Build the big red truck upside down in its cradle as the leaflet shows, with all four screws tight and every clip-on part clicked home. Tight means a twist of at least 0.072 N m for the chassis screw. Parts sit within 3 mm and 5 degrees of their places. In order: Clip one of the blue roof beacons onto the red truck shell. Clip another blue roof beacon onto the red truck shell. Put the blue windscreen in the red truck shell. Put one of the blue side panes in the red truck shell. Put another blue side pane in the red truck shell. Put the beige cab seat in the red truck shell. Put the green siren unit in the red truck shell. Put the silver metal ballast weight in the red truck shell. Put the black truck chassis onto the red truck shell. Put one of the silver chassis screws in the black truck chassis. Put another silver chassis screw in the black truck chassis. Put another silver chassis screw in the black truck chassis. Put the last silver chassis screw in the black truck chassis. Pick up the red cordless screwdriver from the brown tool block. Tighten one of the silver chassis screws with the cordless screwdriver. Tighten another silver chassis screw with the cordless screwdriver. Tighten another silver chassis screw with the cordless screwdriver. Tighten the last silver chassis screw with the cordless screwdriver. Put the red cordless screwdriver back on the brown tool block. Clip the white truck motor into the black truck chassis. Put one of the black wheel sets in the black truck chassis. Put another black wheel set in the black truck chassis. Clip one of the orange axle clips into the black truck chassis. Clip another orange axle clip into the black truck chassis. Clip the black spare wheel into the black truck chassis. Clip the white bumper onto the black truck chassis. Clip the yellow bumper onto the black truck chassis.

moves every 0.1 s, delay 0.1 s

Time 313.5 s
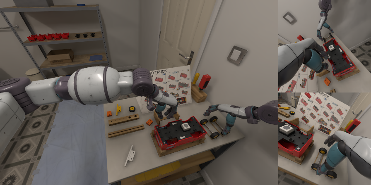C541 R611639347483599497471498596117t521489652i533626654m509627655e672543228 L526616341501600500404501472013t521459653i534425654m509425654e387565318

R501508501500501500500i500504499 L444517508499500502500e456500471
R501503502i500502499 L456521507e467503476
R500503501 L471523505500500501500e480505483
R501503501 L487516503
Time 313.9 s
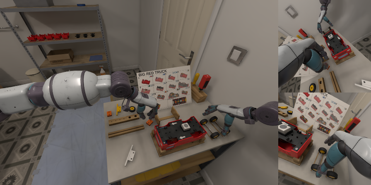C541 R611641347483599497471498596119t521487652i533626655m509630655e672543229 L508624343500600500404500472013t521459653i534425654m509425654e373566307

L497506501
L500501500
hold
hold
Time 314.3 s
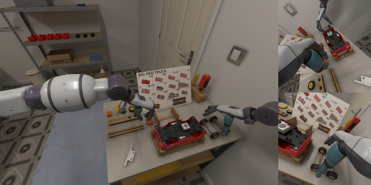C541 R611642347483599497471498596119t521487652i533625655m509630655e672543229 L506626343500600500404499472013t521459653i534425654m509425654e372566306

hold
Rt500494498i497509497m497512498
R500500500i498509497
Ri498509496m497511498
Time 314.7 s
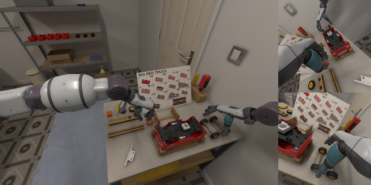C541 R611642347483599497471498596119t521483651i531631653m507639653e672543229 L506626343499600500404499472013t521459653i534425654m509425654e372566306

Ri500510496
hold
hold
hold
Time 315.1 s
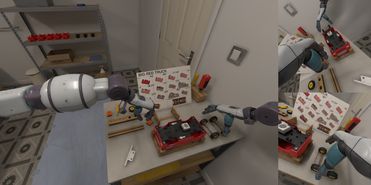C541 R611641347483599497471498596119t521481650i531639650m506643652e672543229 L507626343499600500404499472013t521459653i534425654m509425654e372566306

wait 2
R498505499
R497511499
R497516499
R498518500
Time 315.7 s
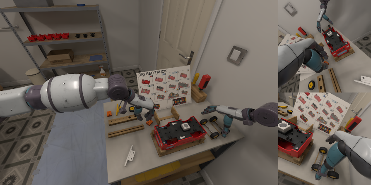C541 R610644347483599497471498596119t521480650i531640650m506643652e672543231 L507626343499600500404499472013t521459653i534425654m509425654e372566306

R499518500
R500515500
R500511500
R500509500
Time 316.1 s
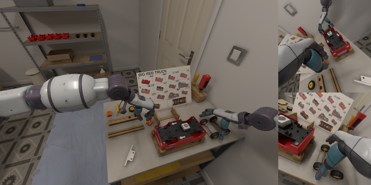C541 R610651347483599497471498596119t521480650i531640650m506643652e671544234 L506626343499600500404499472013t521459653i534425654m509425654e372566306

hold
hold
hold
R500500499t500509503i503487505m503484502
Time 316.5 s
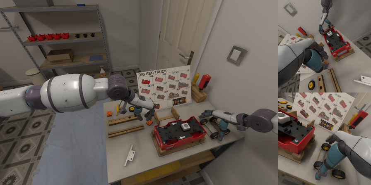C541 R610653347483599497471498596119t521480650i531640650m506643652e671544235 L507626343499600500404499472013t521459653i534425654m509425654e372566306

Rt500510503i503486505m503482502
Ri502488504
Ri500501500
Rm500495500
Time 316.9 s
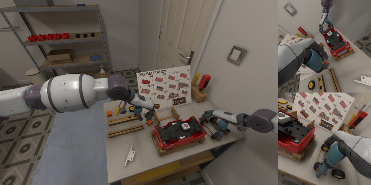C541 R610653347483599497471498596119t521486651i534626655m509625654e671544235 L507626343499600500404499472013t521459653i534425654m509425654e372566306

Rm500495500
Rm500495500
Rt500513503i500495502
Rt500522504i500491503m500492501
Rt501530504i500487503m500488500
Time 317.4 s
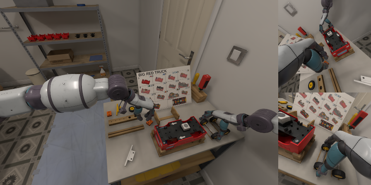C541 R610653347483599497471498596116t521489652i534628654m509624654e671544235 L506626343499600500404499472013t521459653i534425654m509425654e372566306

Rm500486501
hold
hold
R501493500i498487503
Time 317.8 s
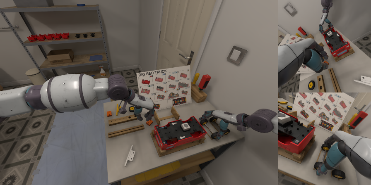C541 R610653347483599498471497596114t521491653i535627654m509623655e671544235 L507626343499600500404499472013t521459653i534425654m509425654e372566306

R500482500
R497469500
R492462498
R480455496500500501500
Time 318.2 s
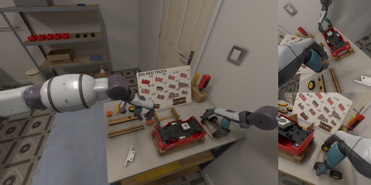C541 R609644347483599497471498596114t521490653i534626655m509622655e672543229 L506626343499600500404499472013t521459653i534425654m509425654e372566306

R469453494
R457456492
R451462490
R449471490499501500500
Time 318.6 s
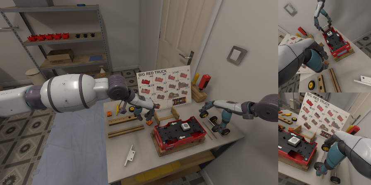C541 R595625344483598498472497596114t521490653i534626655m508622655e672542228 L506626343499600500404499472013t521459653i534425654m509425654e372566306

R452480491
R463494493
R475506495
R488513497
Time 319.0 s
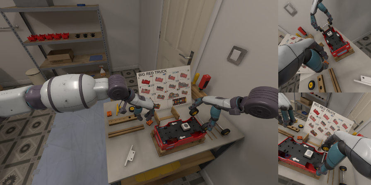C541 R578619340483599497473498596114t521490653i534626655m508622655e671541235 L507626343499600500404499472013t521459653i534425654m509425654e372566306

R496514498
R500511500
R500508500
R500506500
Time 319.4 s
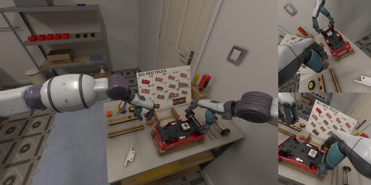C541 R575624339483598497473498596114t521490653i534626655m508622655e671542237 L506626343499600500404499472013t521459653i534425654m509425654e372566306

R500504500
R500502500
hold
hold
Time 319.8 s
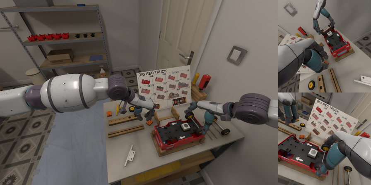C541 R575626339483598497473498596114t521490653i534626655m508622655e671542237 L506626343499600500404499472013t521459653i534425654m509425654e372566306

hold
R497502500
R495504500500501499500
R495506500
R497506500
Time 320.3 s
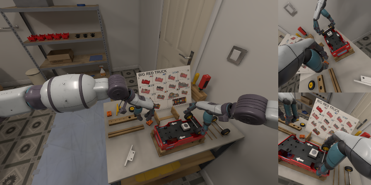C541 R574627339483599497473498596114t521490653i534626655m508622655e671543239 L506626343499600500404499472013t521459653i534425654m509425654e372566306

R499505500
R500504500t500528504m501488500
hold
hold
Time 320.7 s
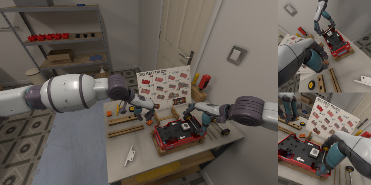C541 R574629339483599497473498596114t520490652i534626655m509622655e670543240 L506626343499600500404499472013t521459653i534425654m509425654e372566306

R500500500
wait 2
R500502500
R500504500
R500505500
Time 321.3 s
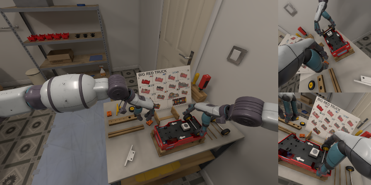C541 R574630340483599497473498596114t520489652i534626655m509622655e670543240 L506626343499600500404499472013t521459653i534425654m509425654e372566306

R500505500
R500505500e499496504
R500504500e500497502
R500503500
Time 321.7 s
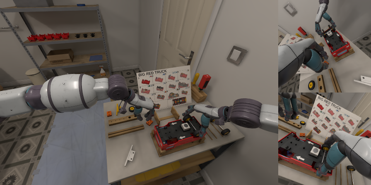C541 R574632340483599497473498596114t520489652i534626655m509622655e670542241 L506626343499600500404499472013t521459653i534425654m509425654e372566306

R500505499
R500503500
Rt502529504i498489503m501489500
hold
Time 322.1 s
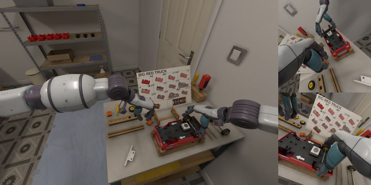C541 R574633339483599497473498596114t520490652i534626655m509622655e670543241 L506626343499600500404499472013t521459653i534425654m509425654e372566306

hold
Rt497487496i502511496m501513498
Rt496486495i503511496
Rt496485495i504511496m501513498
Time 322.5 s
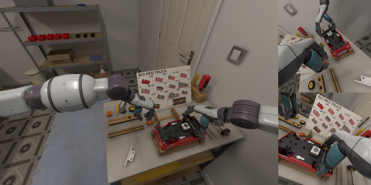C541 R574633339483599497474498596119t518484650i535633653m510631654e670543241 L506626343499600500404499472013t521459653i534425654m509425654e372566306

Rt498491496i501511495m499511498
Rt500499499i497506497m497507499
Rt501504502i495503499m497505500
Rm497503500
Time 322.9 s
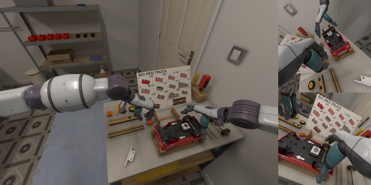C541 R574633339483599497473498596119t517477647i534642649m508642652e670543241 L506626343499600500404499472013t521459653i534425654m509425654e372566306

Rt501504502
Ri499500500
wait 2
R500491500
R501481500
